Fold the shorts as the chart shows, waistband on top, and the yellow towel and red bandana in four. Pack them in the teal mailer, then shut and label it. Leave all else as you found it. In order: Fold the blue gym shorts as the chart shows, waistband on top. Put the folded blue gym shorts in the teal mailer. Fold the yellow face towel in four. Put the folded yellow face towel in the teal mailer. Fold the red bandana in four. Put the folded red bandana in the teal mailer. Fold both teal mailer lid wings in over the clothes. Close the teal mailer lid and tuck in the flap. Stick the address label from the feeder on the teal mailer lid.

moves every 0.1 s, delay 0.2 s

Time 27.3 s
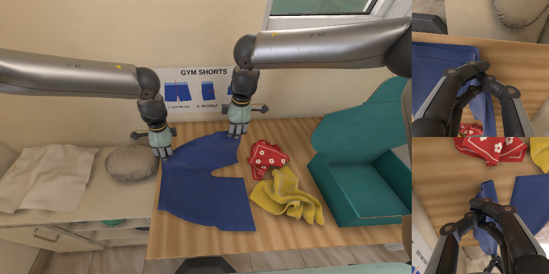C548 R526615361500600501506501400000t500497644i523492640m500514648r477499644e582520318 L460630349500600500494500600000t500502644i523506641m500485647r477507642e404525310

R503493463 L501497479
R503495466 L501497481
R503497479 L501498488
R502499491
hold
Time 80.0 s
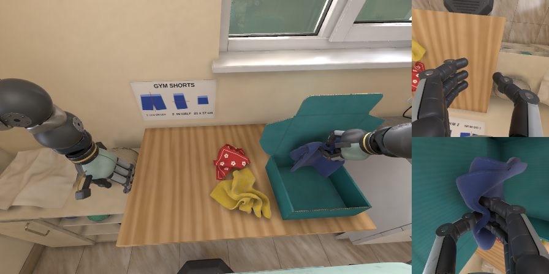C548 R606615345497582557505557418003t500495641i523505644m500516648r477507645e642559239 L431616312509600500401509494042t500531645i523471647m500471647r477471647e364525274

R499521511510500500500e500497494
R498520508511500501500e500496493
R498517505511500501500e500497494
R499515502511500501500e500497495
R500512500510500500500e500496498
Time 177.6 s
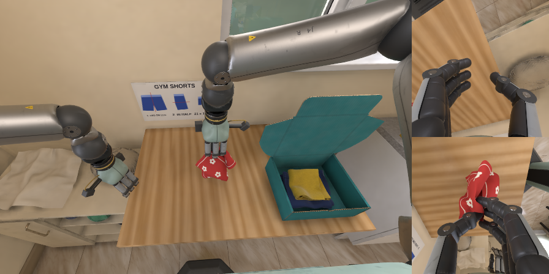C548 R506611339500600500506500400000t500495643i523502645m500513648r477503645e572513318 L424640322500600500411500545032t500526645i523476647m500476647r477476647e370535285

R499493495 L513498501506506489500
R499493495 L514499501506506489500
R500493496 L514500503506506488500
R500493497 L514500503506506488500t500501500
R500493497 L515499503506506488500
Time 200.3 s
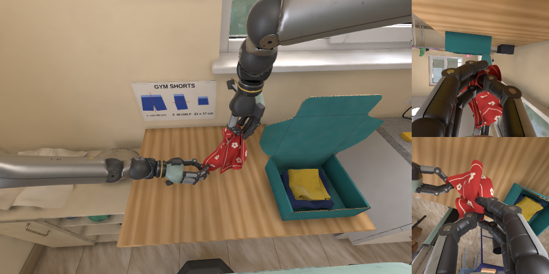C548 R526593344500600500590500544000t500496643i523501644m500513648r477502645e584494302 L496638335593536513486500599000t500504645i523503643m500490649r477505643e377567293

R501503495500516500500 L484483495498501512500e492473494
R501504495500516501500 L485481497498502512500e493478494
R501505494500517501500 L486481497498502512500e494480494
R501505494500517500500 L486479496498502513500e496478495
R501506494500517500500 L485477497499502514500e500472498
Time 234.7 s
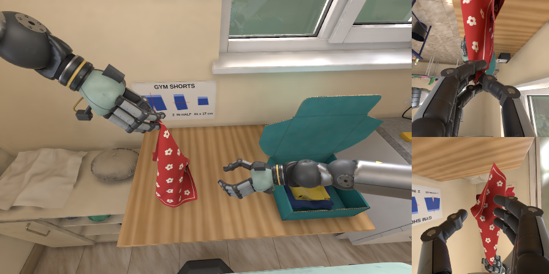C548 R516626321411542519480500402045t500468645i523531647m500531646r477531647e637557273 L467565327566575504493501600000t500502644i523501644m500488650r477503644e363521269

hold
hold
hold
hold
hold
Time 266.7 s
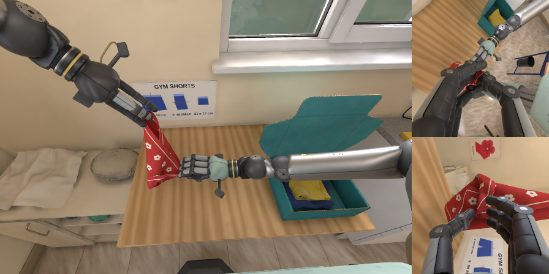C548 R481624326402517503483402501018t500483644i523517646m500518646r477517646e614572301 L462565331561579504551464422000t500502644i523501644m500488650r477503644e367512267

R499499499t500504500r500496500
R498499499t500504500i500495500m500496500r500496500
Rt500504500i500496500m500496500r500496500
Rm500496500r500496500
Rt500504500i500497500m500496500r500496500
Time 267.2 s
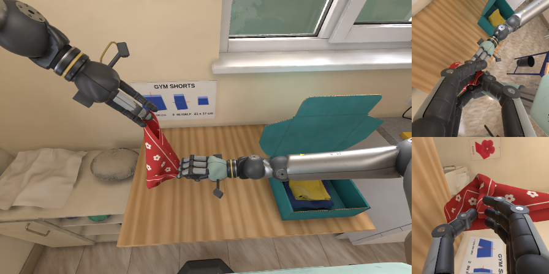C548 R480624326402517503483402501010t500486644i523512647m500514646r477513646e614572302 L462565331561579504551464422000t500502644i523501644m500488650r477503644e367512267

Rt500504500i500495500m500496500r500495500
Ri500495500m500496500r500495500
Rt500504500i500495500m500496500r500495500
Rt500504500i500494500m500496500r500495500
Ri500494500m500495500r500495500
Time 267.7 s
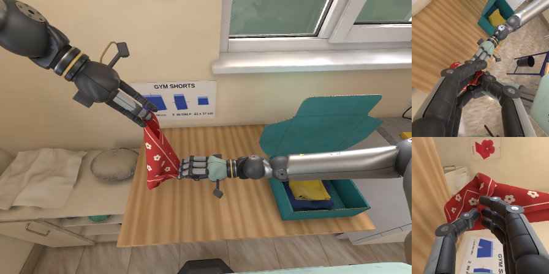C548 R480624326402517503483402501000t500491645i523506647m500509646r477507647e614572302 L462565331561579504551464422000t500502644i523501644m500488650r477503644e367512267

Rt500505500m500494500r500495500
Rt500506500r500497500
Rt500503499m500497499r500499500
Rt500507497i500498499m500494497r500497499
Rt500511494i500496498m500491496r500495498
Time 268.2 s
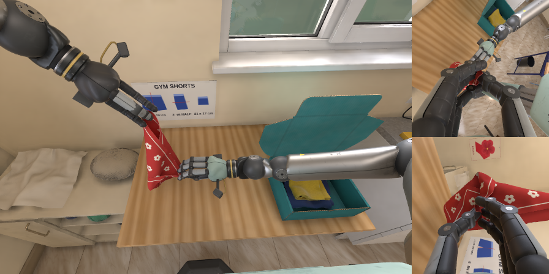C548 R480624326402517503483402501000t500492647i523500647m500508649r477501647e614572302 L462565331561579504551464422000t500502644i523501644m500488650r477503644e367512267

Rt500514493i500495497m500489495r500494497
Rm500489496
hold
hold
hold
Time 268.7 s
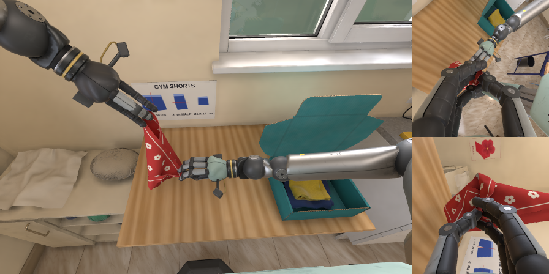C548 R480624326402517503483402501000t500495645i523495644m500509648r477495644e614572302 L462565331561579504551464422000t500502644i523501644m500488650r477503644e367512267

hold
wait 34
R506497498505499498500 L500501498496495500500
R511495497509498495500 L500503498493490500500
R514494497511497494500 L500503497492489500500
R514494496511497494500 L500503497491489500500
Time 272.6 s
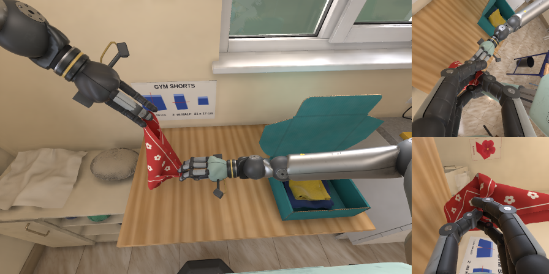C548 R481624325402519503481402498000t500495645i523495644m500509648r477495644e614571302 L462566331561579504553462424000t500502644i523501644m500488650r477503644e367512267

R514495496511497494500 L500503498491489500500
R513495497511497494500 L500503498491489500500
R513494497511497494500t500510495 L499504498492489500500
R512494497510497494500 L499504498492489500500e501498500
R507497497506498496500 L500501497495494500500e502496500
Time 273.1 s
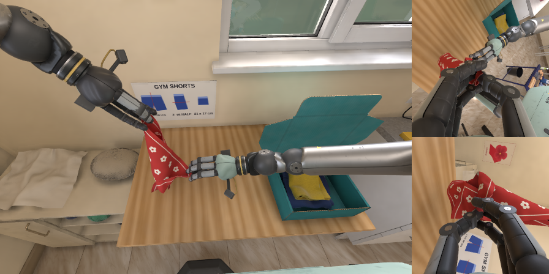C548 R488621324404529503471407477000t500496645i523495644m500509649r477495644e620563298 L462568331560580503567451445000t500502644i523501644m500488650r477503644e366514268

L500499498
hold
R500499500
hold
hold
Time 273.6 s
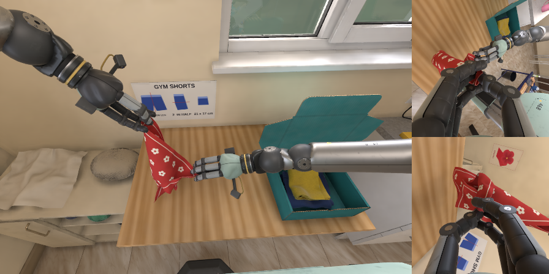C548 R491620324406534503466412467000t500496645i523495644m500510649r477495644e622560296 L461569330560580503572447455000t500502644i523501644m500488650r477503644e366513268

hold
hold
L501499499500499500500
hold
hold
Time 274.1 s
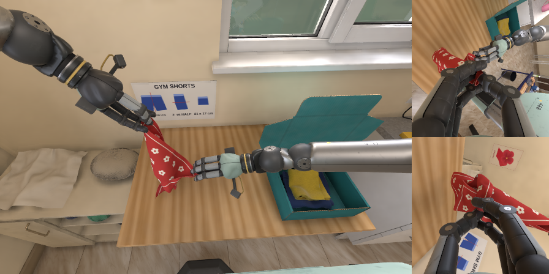C548 R491620324406534503467412467000t500496645i523495644m500510649r477495644e622560296 L461569330560580503572447455000t500502644i523501644m500488650r477503644e366513268

hold
hold
hold
hold
hold
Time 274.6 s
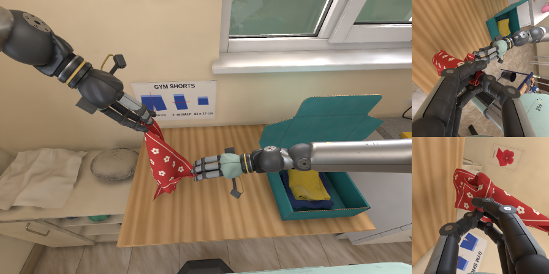C548 R491620324406534503467412467000t500496645i523495644m500510649r477495644e622560296 L461569330560580504573447456000t500502644i523501644m500488650r477503644e366513268

hold
hold
hold
hold
hold
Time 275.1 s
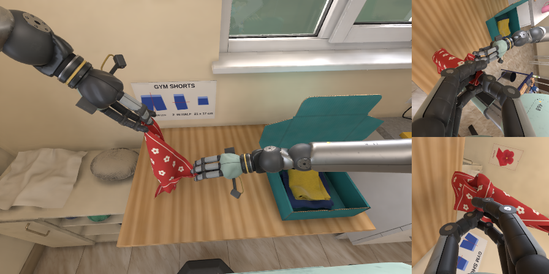C548 R491620324406534503467412467000t500496645i523495644m500510649r477495644e622560296 L461569330560580504573447456000t500502644i523501644m500488650r477503644e366513268

hold
hold
hold
hold
hold
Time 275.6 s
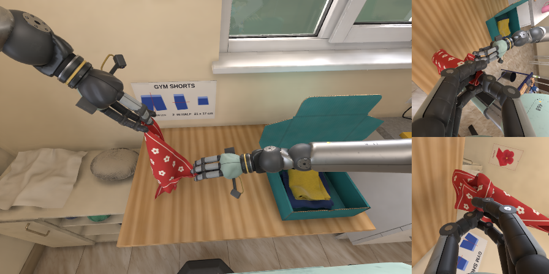C548 R491620324406534503467412467000t500496645i523495644m500510649r477495644e622560296 L461569330560580504573447456000t500502644i523501644m500488650r477503644e366513268

hold
hold
hold
hold
hold
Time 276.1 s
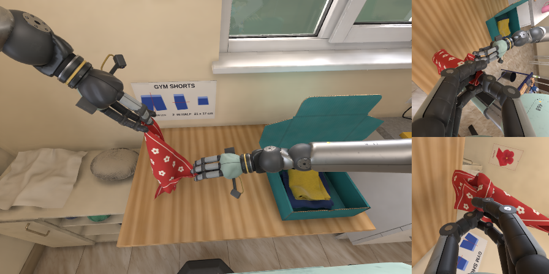C548 R491620324406534503467412467000t500496645i523495644m500510649r477495644e622560296 L461569330560580504573447456000t500502644i523501644m500488650r477503644e366513268

hold
R501499498501499500500 L500499498499499500500
R506494498504497498500 L499499497496494500500
R512489497508496495500e506483495 L498499496492489500500
R514487497510495494500 L497499496490486500500
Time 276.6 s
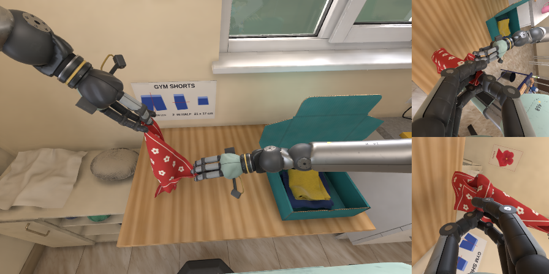C548 R492620323406535502467412465000t500496645i523495644m500510649r477495644e623559296 L461569330560580504574447458000t500502644i523501644m500488650r477503644e366513268

R514487496510494493500 L497499496489485500500
R514487497509494493500 L498500496489485501500
R513487498509494494500 L498500496489486501500
R513488498510494494500 L498500496489486500500
R513487498510494493500 L498500495489485500500
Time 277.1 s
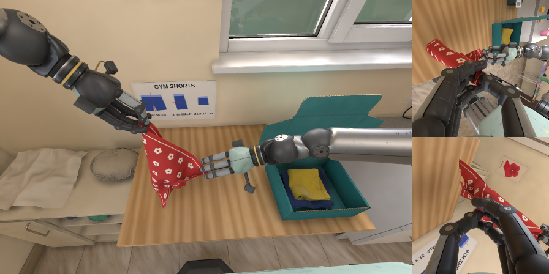C548 R500613323411545500461424447000t500496644i523495644m500510649r477495644e627550292 L460569329558581504581442490000t500502644i523501644m500488650r477503644e366514267

R513487498510494493500 L498500495490485500500
R512487498510493493500 L498500495490486500500
R512486500509493493500 L498501495490486501500
R512485500508492493500 L498501496490485502500
R513485500508491493500 L498502496490485502500
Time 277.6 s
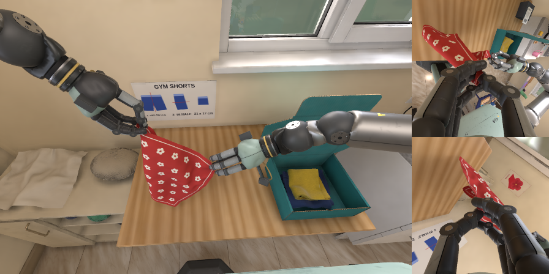C548 R507607322417556500460441430000t500497644i523495644m500510649r477495644e630544286 L458569327557582503579444525000t500502644i523501644m500488650r477503644e365516267

R513484500508491493500 L498504495490485501500e501498500
R512484500508491493500 L498505495490485501500
R512485499509491493500 L498506495490485502500
R511486500509492493500 L499507495490485502500
R510487500508492493500 L499507495491485502500
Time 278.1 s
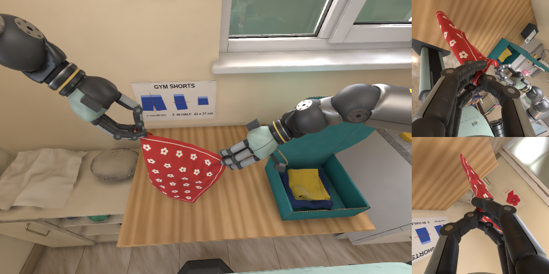C548 R514599323426567496467458416000t500497644i523495644m500511649r477495644e631537284 L457572325553585503569454557000t500502644i523501644m500488650r477503644e365516266

R508489499508491493500e493483503 L498507495491485502500
R505492499508491493500 L498508495490484501500
R503494499507491492500 L499509495491484502500
R502495499506491492500 L499509495492484503500
R502496499506492492500 L499509495492484503500
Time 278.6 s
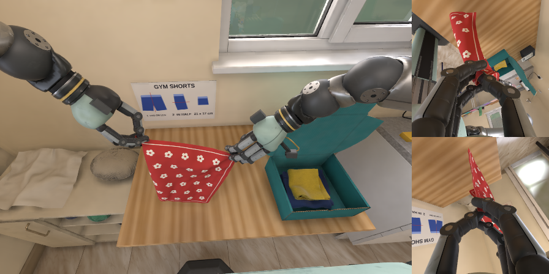C548 R519593323436577496477476406000t500497644i523495644m500511649r477495644e629529283 L456577323549587503549469582000t500502644i523501644m500488650r477503644e364517267

R502497499506492492500 L499511495491484503500e503497504
R502497499506491492500 L499512495492484503500
R501496499506491492500 L500512495492484503500
R500497499506492492500 L500513495492484503500
R500498499506492492500 L499514495492484503500
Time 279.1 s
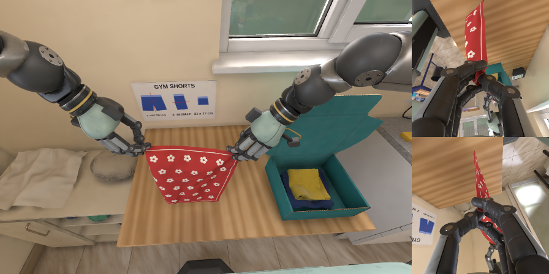C548 R520592323449586496491489401000t500497644i523495644m500511649r477495644e623521288 L455583321543590503522486596000t500502644i523501644m500488650r477503644e365516269

R500498498505491492500 L499515496492484503500
R500498498505492493500 L500514496492485503500
R500499499504495496500 L500509496495490502500
hold
hold
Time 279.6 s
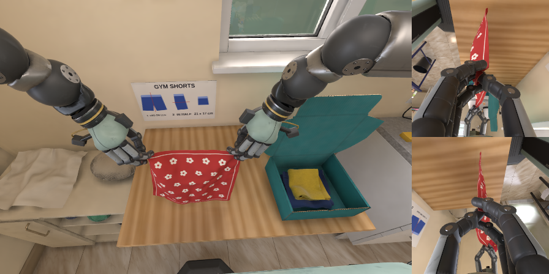C548 R521591323462592498505500400000t500498644i523495644m500511649r477495644e616513292 L455591319537593501494501600000t500502644i523501644m500488650r477503644e367517273

L501499499
hold
hold
hold
hold
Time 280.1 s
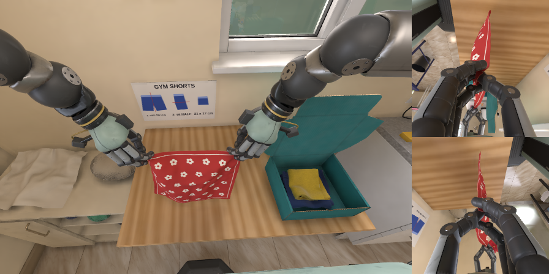C548 R520591323462593498506500400000t500498644i523495644m500511649r477495644e616513293 L455591319537593502493501600000t500502644i523501644m500488650r477503644e367517273

hold
hold
hold
hold
hold
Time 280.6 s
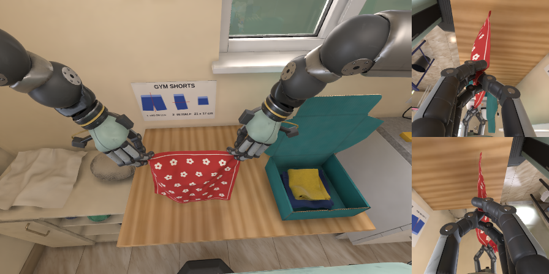C548 R520591323462593498506500400000t500498644i523495644m500511649r477495644e616513293 L455591319537593502493501600000t500502644i523501644m500488650r477503644e367517273

hold
hold
R497501492500500498500 L495502492500500501500
R494503487500500497500 L490506487500500503500e496500493
R492505487500500496500 L488508487500500503500
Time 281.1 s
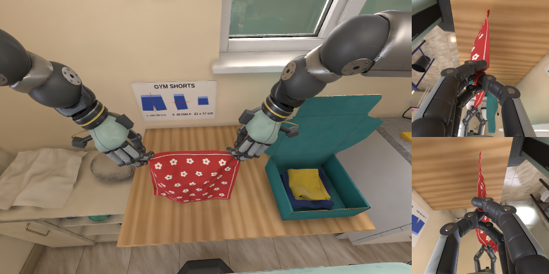C548 R520591323462593498505500400000t500498644i523495644m500511649r477495644e616513293 L455591319537593502493501600000t500502644i523501644m500488650r477503644e367517273

R492506490500500496500 L489508490500500503500
R493506494500500497500 L491508493500500504500
R495506496500500497500 L493508495499500504500
R496507497501500497500 L494509497499500504500
R497508499501500497500e486494508 L495509499500500504500
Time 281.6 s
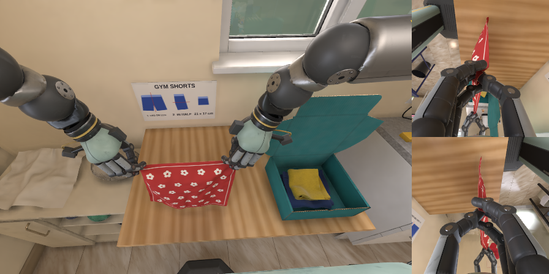C548 R517595318469595498506500400000t500498644i523495644m500511649r477495644e610510297 L449596314531595501493501600000t500502644i523501644m500488650r477503644e366518270

R497508504500500496500 L496509503500500504500
R497508509500500495500 L496509509500500504500
R497509517500500495500 L496510518500500504500
R497510524501500496500 L496511524500500505500
R497512527501500496500 L497512527500500505500e519494523
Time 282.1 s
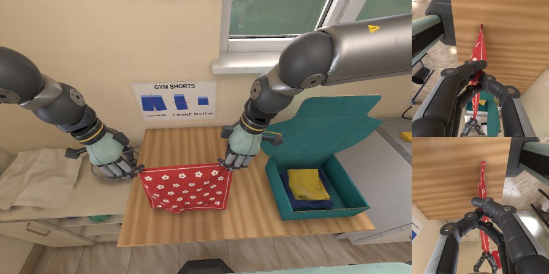C548 R514600321476597498506500400000t500498644i523495644m500511649r477495644e602508302 L446602317524597501493501600000t500502644i523501644m500488650r477503644e367518274

R498513527501500496500 L498513526500500505500
R498514525501500495500 L499514525500500505500
R499516524501500495500 L499516524500500505500
R499518525501500496500e476505513 L498519525500500504500
R499520526501500496500 L498521525500500504500
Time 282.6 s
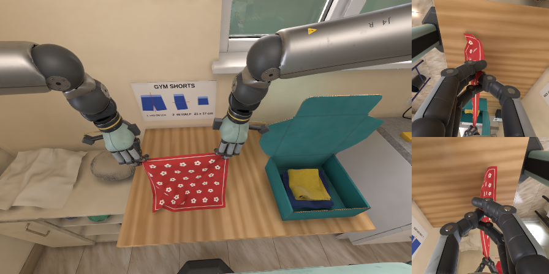C548 R513607336485599499506500400000t500498644i523495644m500511649r477495644e591509310 L445609331515599499493502600000t500502644i523501644m500488650r477503644e377516286

R498521524501500495500 L499522524501500505500
R498523522501501495500 L499523522501500505500
R499523520501501496500 L499523519500500504500
R500524518501500497500 L499524517500500503500e518510518
R500525516501500497500 L499526516501499503500e518511517
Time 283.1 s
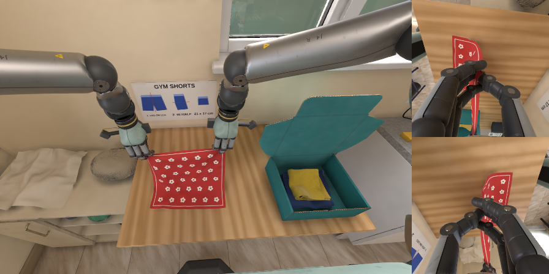C548 R512619349493600499505499400000t500498644i523495644m500511649r477495644e578513317 L444622345507600499493502600000t500502644i523501644m500488650r477504644e387519298

R500527514501500497500 L499527515501500503500e517516517
R499528513501500497500 L499528513500500503500e513524516
R499527511500500498500 L499527511500500503500e511526514
R500516506500500499500 L499516505
R501505501501500499500 L500504500501500501500
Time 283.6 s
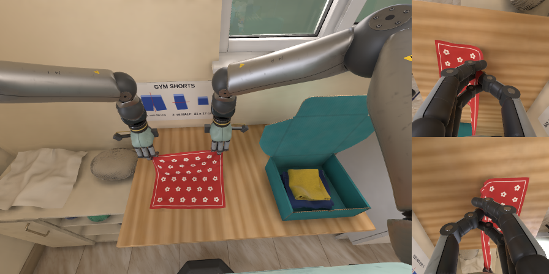C548 R511634358499600500506500400000t500498644i523495644m500511649r477495644e567522322 L443637354501600498493502600000t500502644i523501644m500488650r477504644e396528307

hold
hold
L500499499
hold
hold
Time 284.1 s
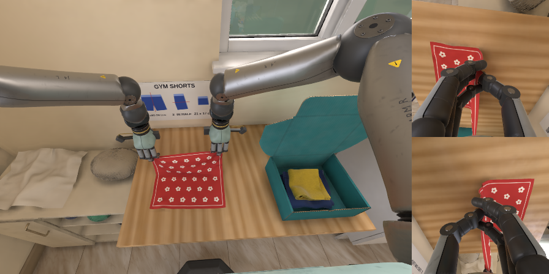C548 R512637359500600500506500400000t500498644i523495644m500511649r477495644e565525324 L443640355500600499493501600000t500502644i523501644m500488650r477504644e397531309

hold
L500499498
hold
hold
hold
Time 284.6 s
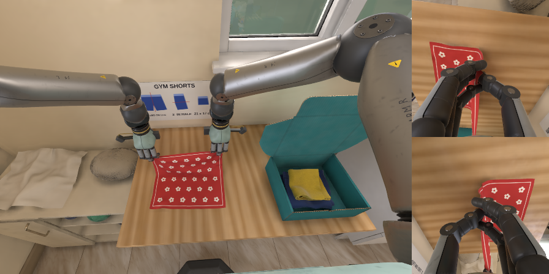C548 R512637359500600500506500400000t500498644i523495644m500511649r477495644e565525323 L443640355500600499493501600000t500502644i523501644m500488650r477504644e397531308

hold
hold
hold
hold
hold
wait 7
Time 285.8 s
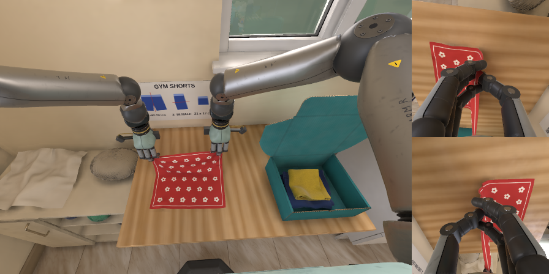C548 R512637359500600500506500400000t500498644i523495644m500511649r477495644e565525323 L443640355500600499493501600000t500502644i523501644m500488650r477504643e397531308

hold
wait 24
R502501487503500500500 L501502489503500501500
R503503475507500501500 L502504480507500501500
R503505470508500501500 L502506474508499501500
R503508469508500501500e507499499 L502508473509499501500
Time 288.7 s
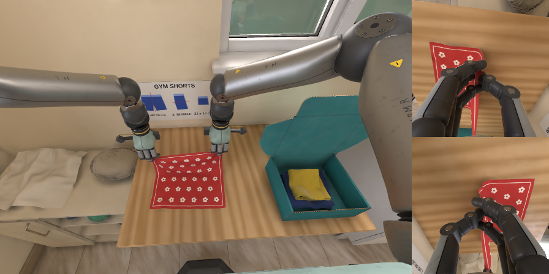C548 R512637357500600502506502400000t500498644i523495644m500511649r477494644e566525323 L443640353500600500493500600000t500502644i523501644m500488650r477504643e396531307

R503512469509500501500 L502512473510500501500
R503515468511501500500e504513503 L503515472510500501500
R503519467511501500500e502524506 L504518470511500500500e487522494
R504521469511500501500 L504520471511500501500e490527497
R504524469512500501500 L503522471511500501500
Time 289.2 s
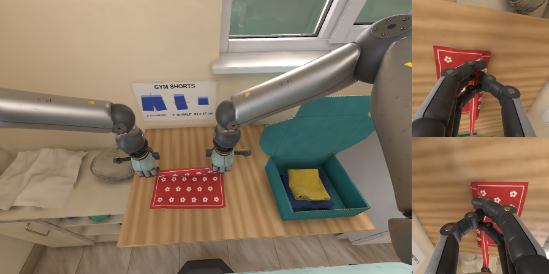C548 R513643342499598519505519402000t500498644i523495644m500511649r477494644e571526323 L444647340498598518493482598000t500502644i523501644m500488650r477504643e388535304

R504527468512500500500 L504524472512500501500e497533500
R503526472511500500500e478539507 L503524475512500501500e498538498
R502526475511500501500e479545505 L502523477511500501500e496540496
R501523479509500501500 L502519482509500501500e496536493
R501520483506500500500 L502517485506500501500e496529494
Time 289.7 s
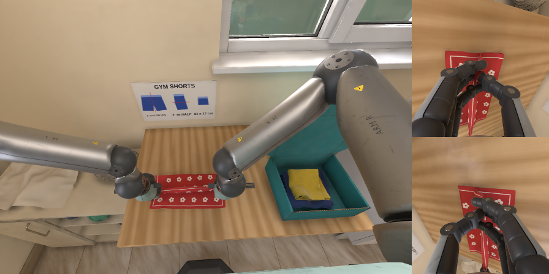C548 R514657326498592540505540408000t500498644i523495644m500511649r477494644e563542327 L446659326497592539493461592000t500502644i523501644m500488650r477504643e385551303

R501519486505500500500 L502515487505500500500e498520494
R502517487505500500500 L502513490505500500500
R502512490505500500500e478518497 L502509492505500500500
R501508493504500500500e480510497 L501506494504500500500e496508494
Re488504498 L500502497503500501500e496507494
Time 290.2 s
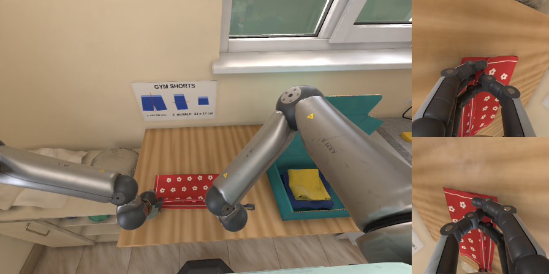C548 R515668318497586551505551414000t500498644i523495644m500511649r477494644e550559327 L447669318496587550494450586000t500502644i523501644m500488650r477504643e384566300

hold
L502499499500500500500
hold
hold
hold
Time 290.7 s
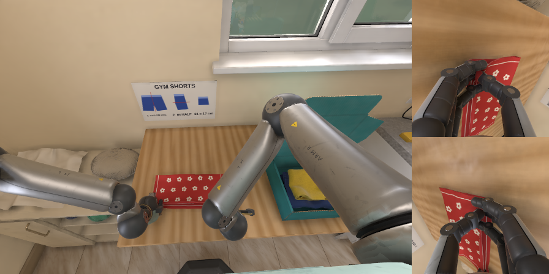C548 R515670316497584554505554416000t500498643i523495644m500511649r477494644e544562326 L447670317496584553494446584000t500502644i523501644m500488650r477504643e383569298

hold
hold
hold
R502499498
hold
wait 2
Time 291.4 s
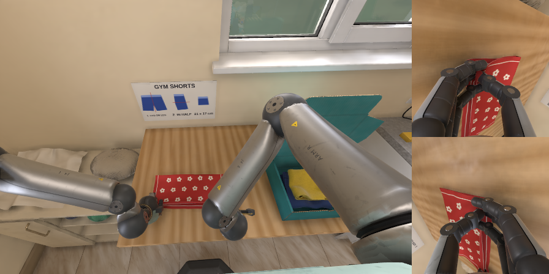C548 R515670316497584554505554416000t500498643i523495644m500511649r477494644e544562326 L447670317496584553494447584000t500502644i523501644m500488650r477504643e383569298

Rt500506497i500501501m500487495r500502501 Lt500494497i500499501m500515494r500498501
Rt500500499i500507502m500492496r500507502 Lt500500499i500495502m500510495r500493502
R501499498t500492501i500513503m500497497r500513503 L501499498t500508501i500490503m500504496r500488503
Rt500490501i500514502m500499497r500514502 Lt500510501i500489502m500502496r500487502
Rt500490502m500499497 Lt500510501i500492501r500489502
Rt500492501r500508501 Lt500508500r500492501
Rt500497500r500504500 Lt500504500m500501498r500497501
Rr500501500 Lt500501500m500501500
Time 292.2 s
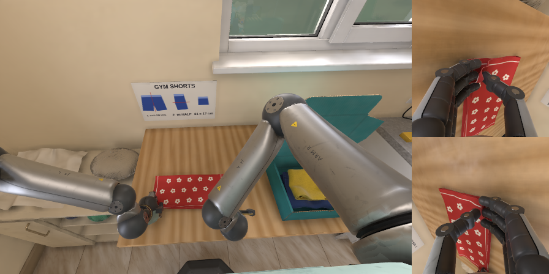C548 R515670316497584554505554416002t500490644i523508646m500510647r477507646e544562326 L447670317496584553494446584003t500510645i523491646m500489647r477492646e383569298

R501499498t500499500i500503500m500502500r500502500 Lt500501500i500498500m500498500r500499500
R501499497i500502500 L501498498
R501499496t500496500i500504500m500505500r500504500 L501498496t500503500i500495500m500495500r500496500
R501498495i500504500 L501498494i500496500
R501498494r500503500 L501498493t500503500m500496500
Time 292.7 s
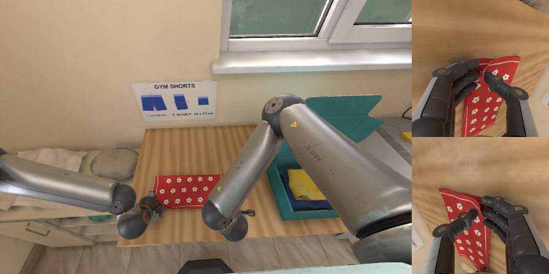C548 R515670315497584554505554416007t500486645i523512647m500512646r477512647e543562326 L447670316496584553494447584008t500514645i523488646m500488646r477488647e382569298

R501498492t500496500i500505500m500504501r500504500e488498498 L501498492t500504500i500496500m500496501r500496500
R501498491i500503500e484495499 L501498491r500497500
R501497491499500500500t500496500i500504500m500504500r500504500e488493498 L501497489499500500500t500504500i500496500m500496500r500496500
R502497490498500500500m500503500e493493499 L501496488498500500500
R503496490498500500500t500496500i500503500m500503500r500503500 L502495490497500500500t500504500i500497500m500497500r500497500
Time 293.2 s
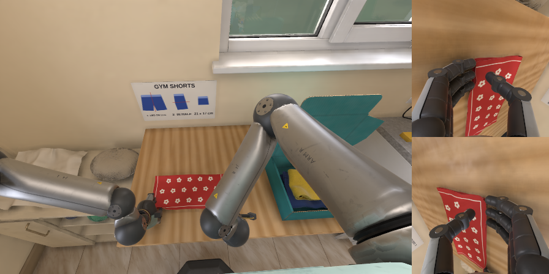C548 R515669312497584554505554416018t500481645i523517647m500517647r477517646e538561325 L447669313496585553494447584018t500519645i523483646m500483647r477483647e382571297

R504492491496501500500m500503500r500503500 L501492492496500500500m500497500
R504486493493501500500t500497500i500503500m500503500 L500486494493500499500t500503500i500497500r500497500
R504479495491500499500t500497500i500503500m500503500r500503500 L499479496490500499500t500503500i500497500m500497500r500497500
R505473496490499499500 L497473498490500500500e502465512
R506471499489500499500t500498500i500502500m500502500r500502500 L496471501489500500500t500502500i500498500m500498500e500456510
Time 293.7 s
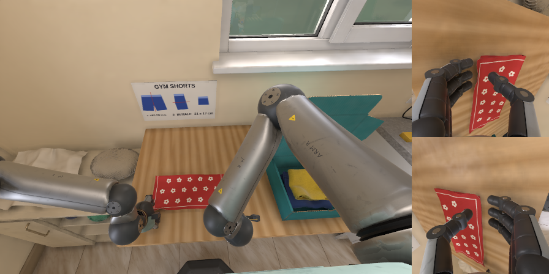C548 R517664308498589546504546411026t500477645i523521647m500521647r477521646e540556326 L446664308498589545493455589026t500523645i523479647m500479646r477479647e381573295

R507470503487500500500 L497470504487500500500e494457503
R508469507486500500500t500499500i500501500r500501500 L496469507486500499500t500501500i500499500m500499500r500499500e489461494
R509467511486500499500t500499500 L495466512486500499500t500501500e490462491
R507474509489500499500 L496473511489500499500e494471494
R503487504 L498487505e499486498
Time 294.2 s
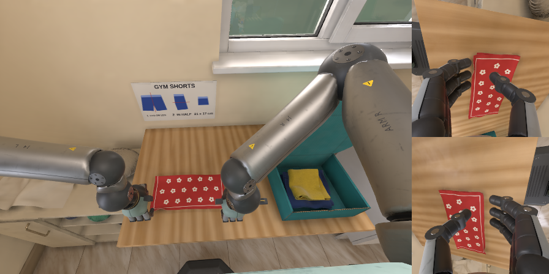C548 R520649309499597524505524403031t500475645i523524647m500524647r477524647e565536326 L443649310498597523493477597031t500525645i523476647m500477647r477477647e378553297

R501497501499500500500
hold
hold
R514489501500513501500 L501500506498486499500
R528478503499526501500 L501501513496471498500
